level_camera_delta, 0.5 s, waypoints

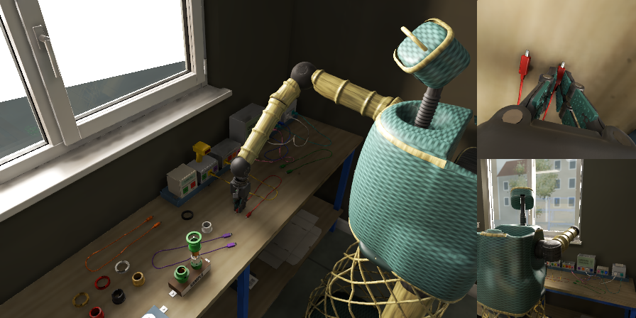R 14 1144 1182, 0 100 0, -85 0 53, 11. Camera 1162, 0 59 81, 100 -1 0

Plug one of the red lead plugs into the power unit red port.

R500465500500500499489
